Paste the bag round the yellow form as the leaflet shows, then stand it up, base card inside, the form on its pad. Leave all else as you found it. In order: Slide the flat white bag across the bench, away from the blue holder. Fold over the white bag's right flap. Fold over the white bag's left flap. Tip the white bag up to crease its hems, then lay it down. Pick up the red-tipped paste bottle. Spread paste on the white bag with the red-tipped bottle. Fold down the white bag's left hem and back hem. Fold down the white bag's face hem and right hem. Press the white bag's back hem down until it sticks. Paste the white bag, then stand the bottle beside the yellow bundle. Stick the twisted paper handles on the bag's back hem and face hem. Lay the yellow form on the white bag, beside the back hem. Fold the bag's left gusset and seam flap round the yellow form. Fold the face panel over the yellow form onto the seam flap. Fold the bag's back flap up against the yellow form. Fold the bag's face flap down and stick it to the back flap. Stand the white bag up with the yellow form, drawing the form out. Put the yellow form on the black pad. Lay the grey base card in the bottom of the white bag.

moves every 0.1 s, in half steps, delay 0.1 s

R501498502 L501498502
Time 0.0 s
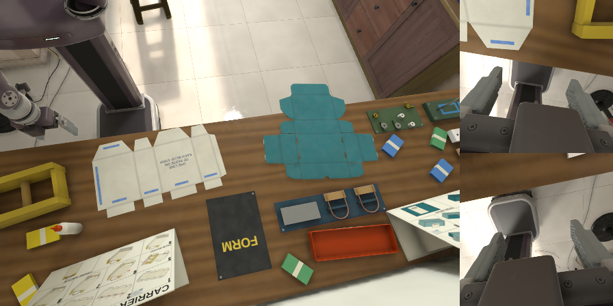C571 R302683339500600501402500482094e303557355 L373681329500600500402500482094e382565365

B502503500
B508512500
B516523501
B524534502
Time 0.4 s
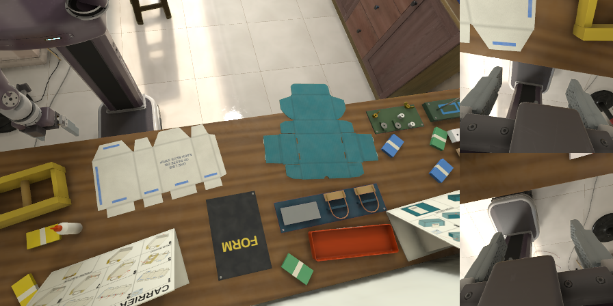C571 R307683337501600501402501482094e309557352 L377681327501600500402501482094e388565362

B529543502
B533548502
B534550502
B533549502
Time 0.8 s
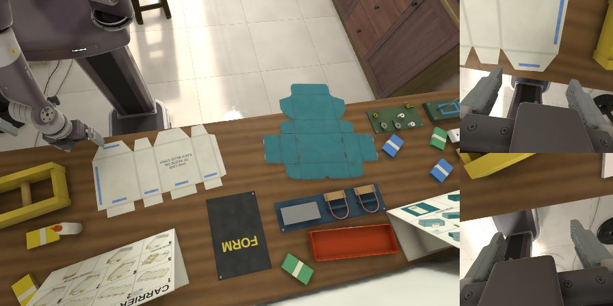C571 R332683326500600501402500481094e332557342 L402681316500600500402500481094e411565353

B531545501
B527538501
B520530501
B512519501
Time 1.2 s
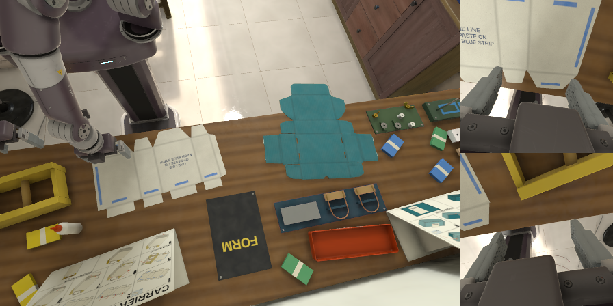C571 R351683317500600501402500481094e351557334 L422681308500600500402500481094e430564345

B506508501
hold
hold
hold
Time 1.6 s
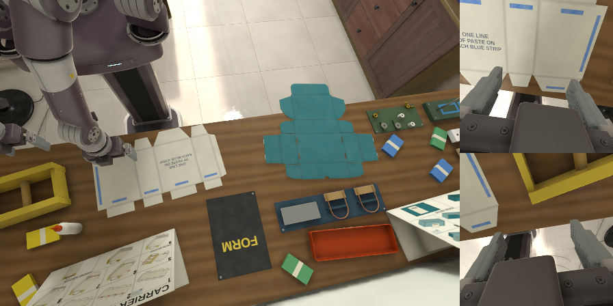C571 R352683317500600501402500481094e353557333 L423681308500600500402500481094e432564344

hold
hold
hold
hold
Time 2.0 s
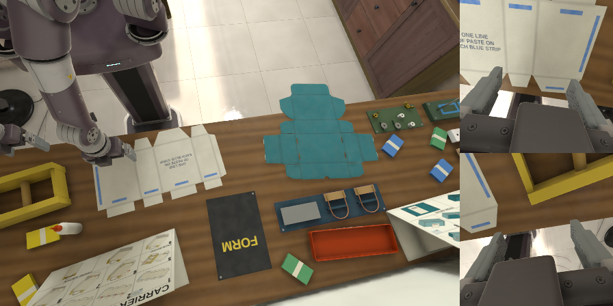C571 R353683316500600501402500480094e353557332 L424681307500600500402500480094e432565343

hold
hold
R540514483500498500460 L533514495500498500460
R580528463498498501460 L564530488498498501460
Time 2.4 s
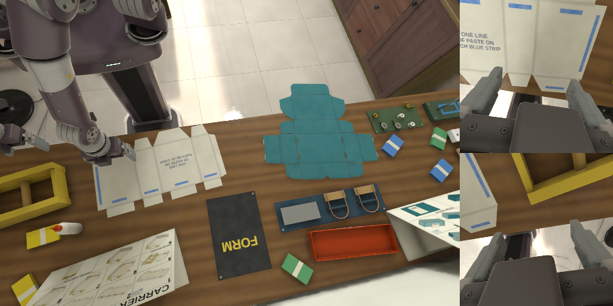C571 R355684315500600501402500480089e356558331 L426682307500600500402500480077e434566342

R597534456498496501460 L581538485498496501460
R597534458497496499460 L581538485499496498460
R594532460497496497460 L575536487499496498463
R592532460497496497481 L573534488497496499500
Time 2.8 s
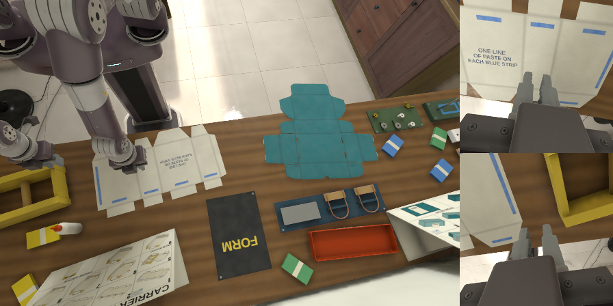C571 R376692305499600500403499477008e371567325 L443691303500600500403500477000e444572337

R590532461 L573534488
R591534459498498496500 L574536485497498499500
R593534458498496496500 L574536485497496499500
R593534458497496499500 L574536485
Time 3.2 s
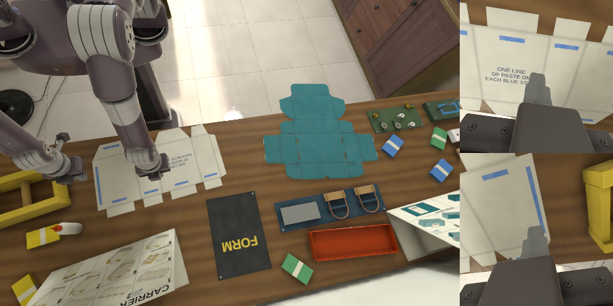C571 R395700296500600499403500475000e383578322 L459699299500600498403499475000e455580333

R593534458497496499500 L577536487499496498500
R591532459497496497500 L575536487499496498500
R591532459 L574534485497496499500
R590532457497498497500 L574534484
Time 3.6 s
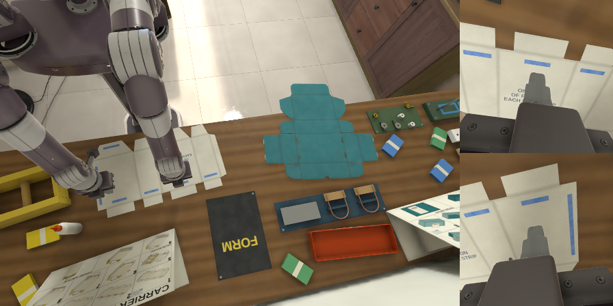C571 R415707286500600498404499473000e394592321 L476707296500600498404499472000e466589331

R590534457497496497500 L574536485497498497500
R585532459 L568534486497496497500
R551518476 L543518493
R517504493497498499500 L513504499
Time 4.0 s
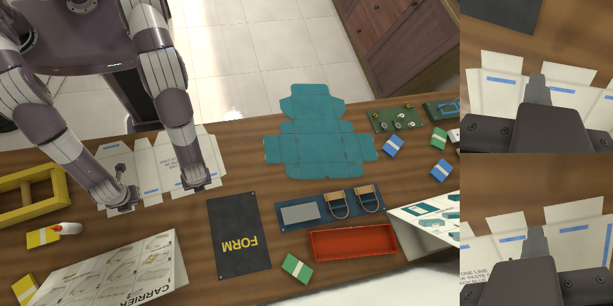C571 R431714278500600498404499472000e401608321 L490714293500600497405499470000e474599331

hold
hold
R496498502499500498500
hold
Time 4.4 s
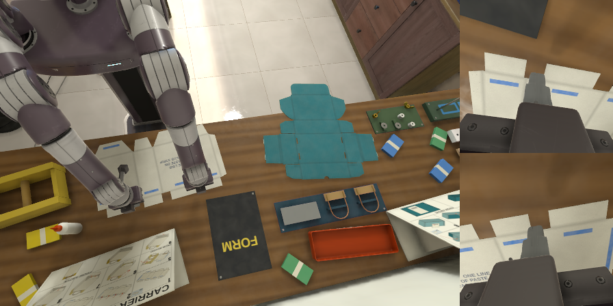C571 R431714278501600497404500471000e401608321 L489714293501600496404500470000e474599331

R497510499 L500510500
R495532498 L500530500
R493544499 L501540502
R495542498 L499538503
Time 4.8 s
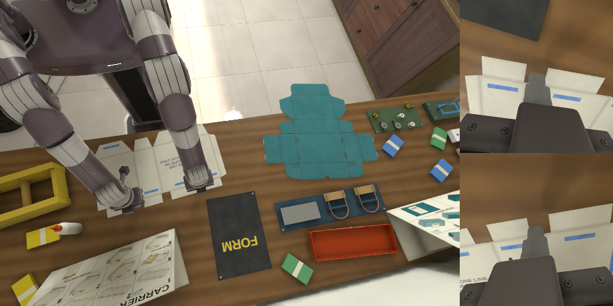C571 R431720277501600497404500471000e401615321 L490720293501600496404500470000e475604331

R496534500499502498500 L499530503
R496526502 L497522503
R496516506 L496512506
R494506511 L495506513
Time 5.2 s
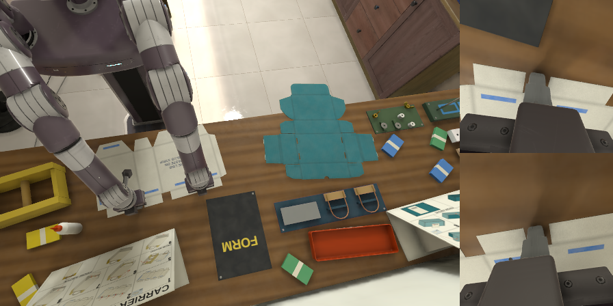C571 R430726277501600496404500472000e400620321 L490724293501600496404500470000e475608331

R488506529 L490506526503502501500
R480506554503504501500 L481506547503504501500
R473506575503506501500 L476506565503506501500
R470506578503508501500 L474506572504508500500
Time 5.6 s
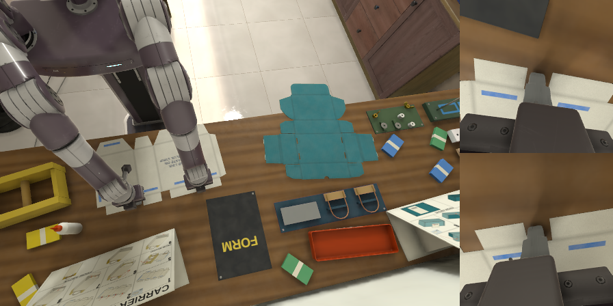C571 R428726285502600496404500474000e402612322 L488725299501600496404500473000e475605331

R473508573501508502500 L479506561503508501500
R475508568500506500500 L479506557503506501500
R474508572504506500500 L480506554503506501500
R473508573504508500500 L477506562503506501500
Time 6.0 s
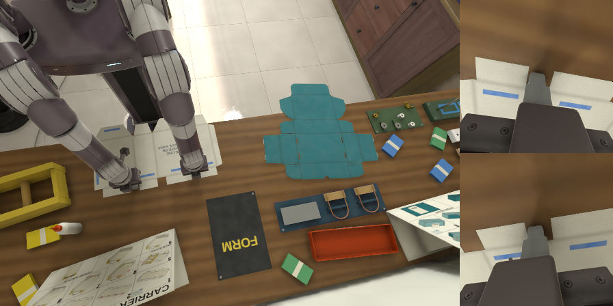C571 R423725299502600496402501479000e403605326 L484725310501600495402500478000e474601333

R478508560503506501500 L479504557504506500500
R487508536
L498504510
hold
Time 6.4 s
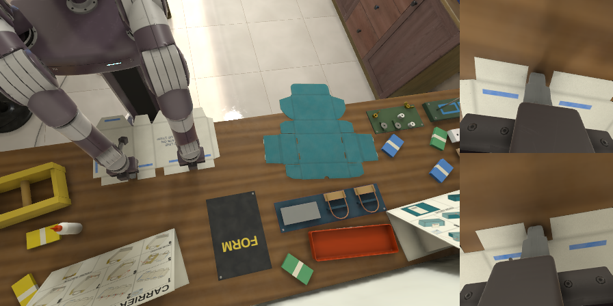C571 R421725306501600496402501481000e404603328 L482725316501600497402500481000e474600334

hold
R498472501 L500468500
R499436498 L500432496
R501412493 L501412491498500501500
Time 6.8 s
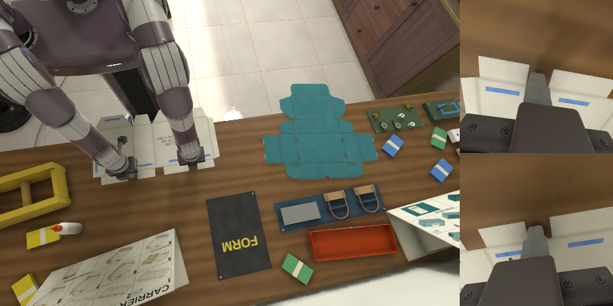C571 R421719306501600497402500481000e403596328 L482718316501600497402500481000e474593335

R498416494 L498418494
R498448496 L499448498
R499482498 L499480498
hold
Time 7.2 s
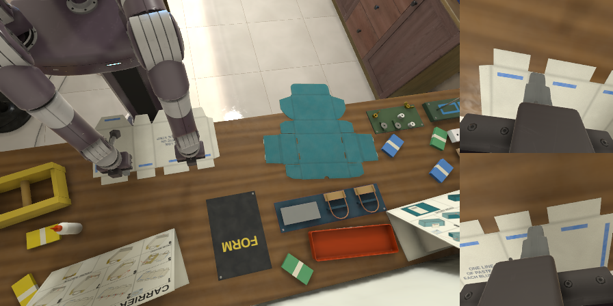C571 R421708305501600497402501481000e401587330 L482707315500600496402500481000e473583338

hold
hold
hold
R495496504 L495496504
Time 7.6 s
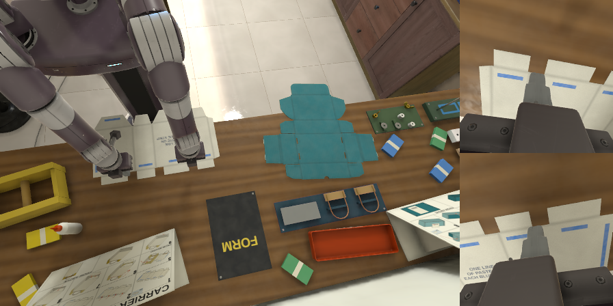C571 R421708305501600497402500481000e401587330 L482707315500600497402500481000e473583338

L495496504
L497496503
R498498501
hold
hold
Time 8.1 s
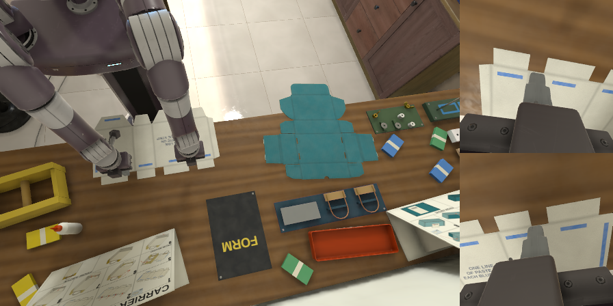C571 R421708305501600497402500481000e401587330 L482706315500600497402500481000e473583338

B499501500
B495505500
B489512500
B483519500
B477525500
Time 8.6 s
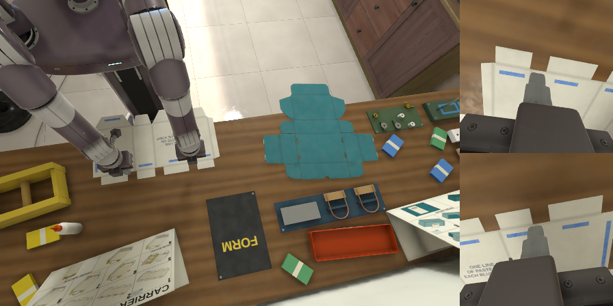C571 R423708308501600497402501481000e405586335 L484706318501600497402500481000e476583343

B471530500
B465536500
R499498503 B461541501
B458545501
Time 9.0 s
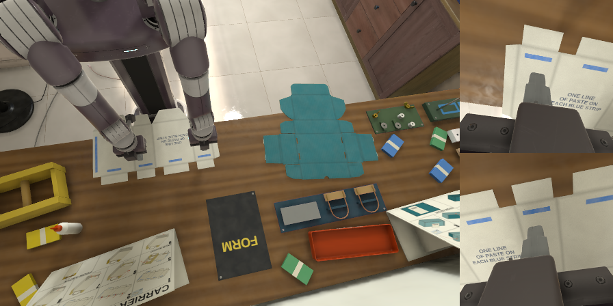C571 R435708325501600497402501481000e417586352 L496706335501600497402500481000e489583361

B456546500
B454549500
B453550500
B453550501
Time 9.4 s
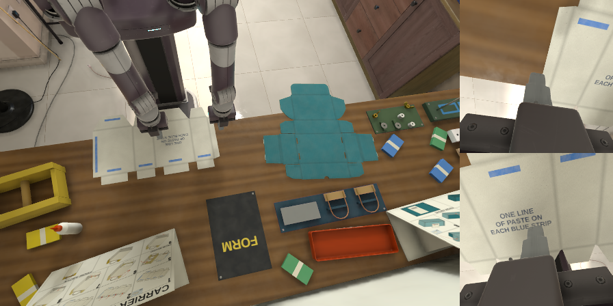C571 R452707348501600497402500481000e434586376 L513706358500600497402500481000e506583384

B454549501
B456547500
B458544500
B462539500
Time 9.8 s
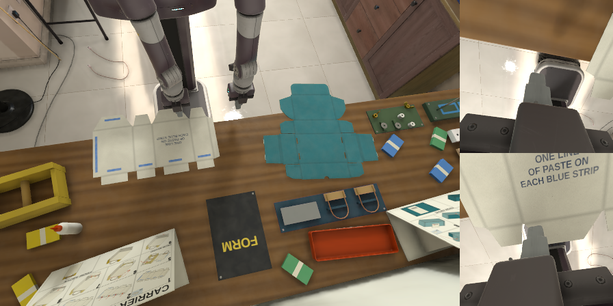C571 R469708372501600497402500481000e451587399 L530706382500600496402500481000e522583408

B467535500
B472530500
B478524501
B483518501
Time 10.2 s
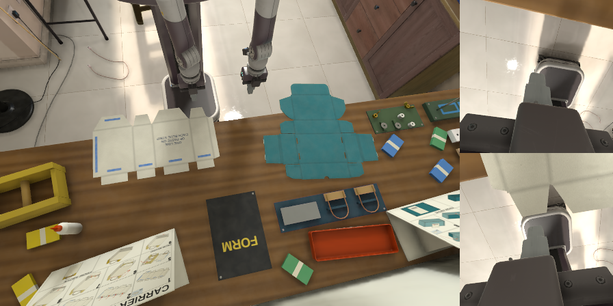C571 R480707389501600497402500481000e461587414 L541706399500600496402500480000e533583423

B489511500
hold
hold
hold
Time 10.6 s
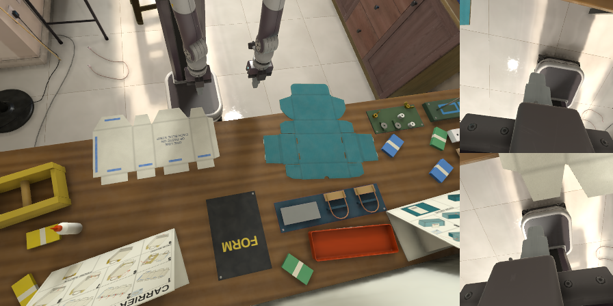C571 R484707394501600497402500481000e464587417 L545706404500600496402500480000e535583426

hold
hold
hold
hold
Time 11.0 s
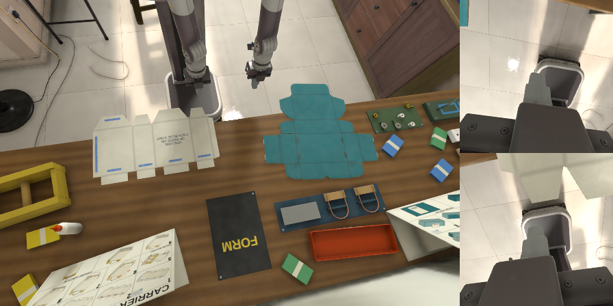C571 R483708393501600497402500481000e464586418 L544706403500600497402500480000e535583426

hold
hold
R474504496491486495500 L476502484496504500540
R452510490480472489500 L452504470494508501540
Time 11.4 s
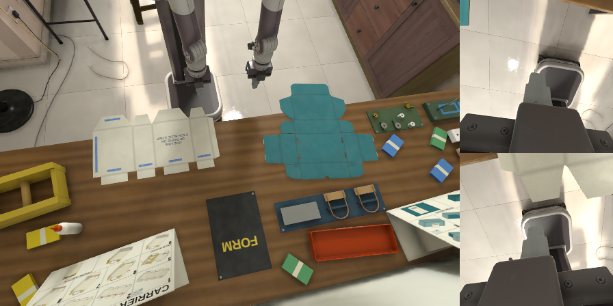C571 R483708393502600496402501479000e463586417 L544707402500600496402500481000e534583426

R442510488477468486500 L441506464493510499540
R452506490481472491500 L449504468493508499540
R463506494483480496500 L463502475494506501539
R468504496484484498500 L472502480494506502500
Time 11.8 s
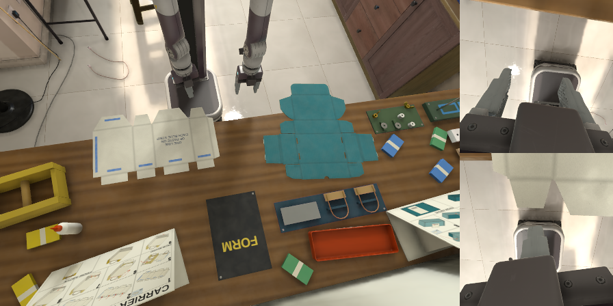C571 R472710390512598483409504458000e451588421 L533708395500600491401499487093e526585423

R469504498485486500500 L472502481494506502500
R469506498486486502500 L472502481496506500500
R470508500487486499500 L472502480496504500500
R464508498483484501500 L466504477496506500500
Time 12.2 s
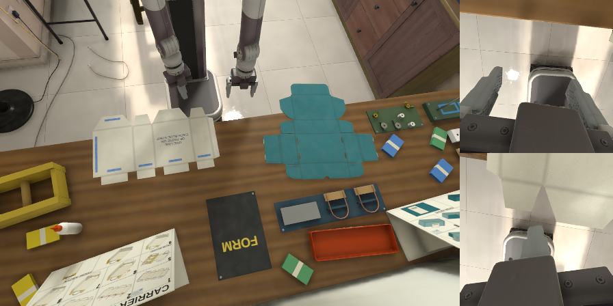C571 R466711389516595474415500448000e442593429 L527709391499599488400498491094e522587422

R438512487469474505500 L444506461492510501500
R409516480454462509500 L419510443487514501500
R397518479447458514500 L407512436485516500500
R396518481445460519500e446544460 L404510433485518500500
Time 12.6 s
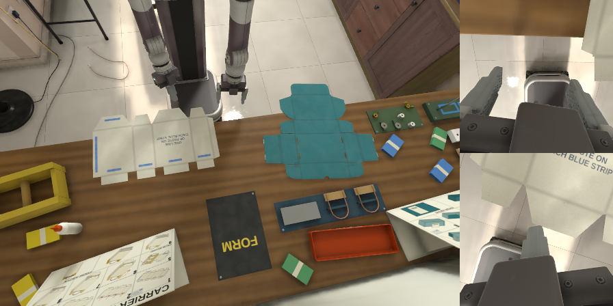C571 R452714386521586454429481432000e431598430 L513711381498598481400498500094e511591419

R401516482443466524500 L405510432486516502500
R406514484439472531500 L405510430486516502500
R414510487438480533500 L406510434486518502500
R424512489440484537500 L404510434486518502500
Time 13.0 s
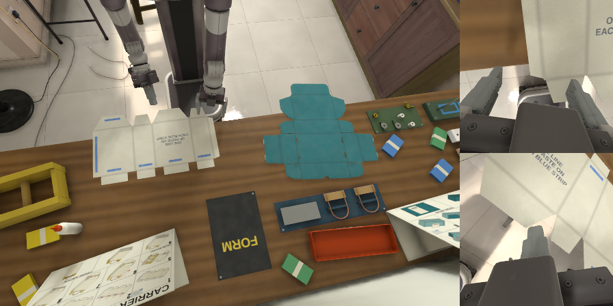C571 R431717382521565427455440434000e417613426 L493714367495596472401498513094e498599416

R440524491441484541500 L404510433486516502500
R456538495442484542500 L404512433486516502500
R478554501446486541500 L410512437486516502500
R495564504450486541500 L414510441486516502500
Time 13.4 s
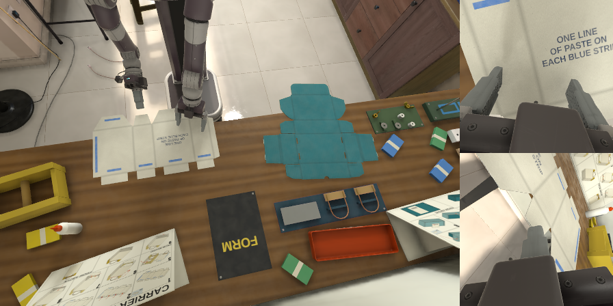C571 R419724379517533407485408464000e409640431 L472717352490593464403499525094e487611416

R501546508467490529500 L445504463490510502500
L479498487
Re492510462 L497496499
R504500505500500500500
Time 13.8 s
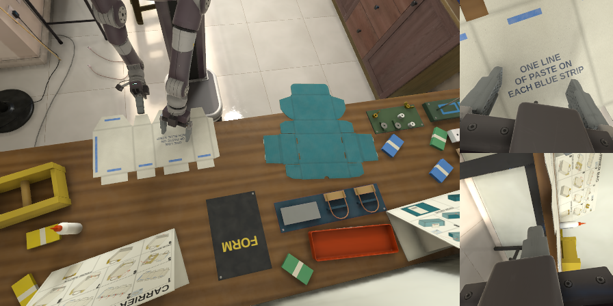C571 R419731379519517403503402483000e408653436 L462718345487591460405500531094e484617416

hold
hold
hold
hold
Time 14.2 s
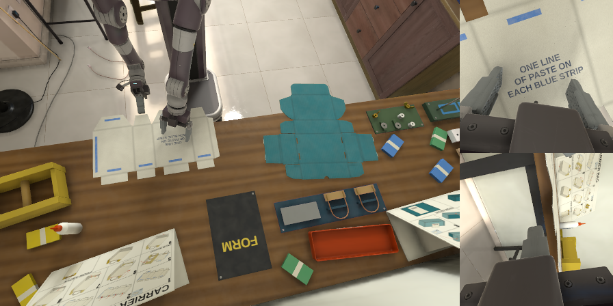C571 R419732379519517403503402483000e408653436 L462718345487591460405500531094e484617416

R503498501 L503498503
R504498500 L507498501
hold
Re495500459
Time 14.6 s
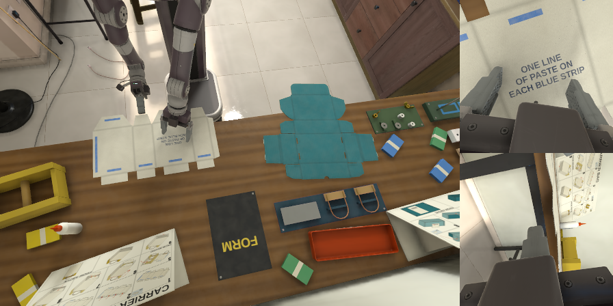C571 R420732379519518403503402483000e409653436 L462718345487591460405500531094e485617416

hold
hold
R507496480 L500508500
R512494458 L500520500
R515492450 L499524498
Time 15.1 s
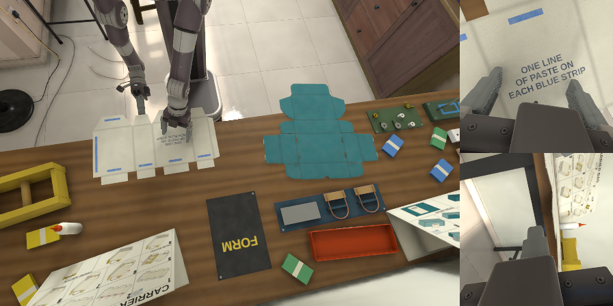C571 R421731375519517403503402483000e410653434 L462721345487591460405500531094e485620416

R513488455 L499520498
R507476480 L500512500
R501466502
R500460500
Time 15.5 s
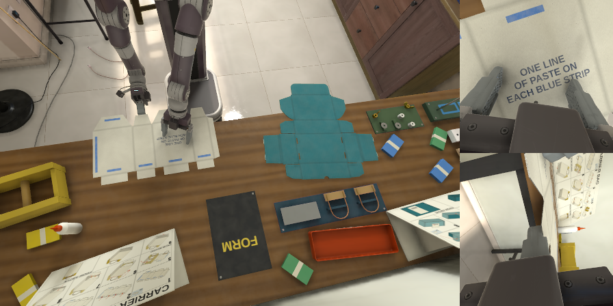C571 R422727369518518403503402483000e412648431 L462723345487591460405500531094e485624417

R502458490
R505464481
R507470471
R508482464
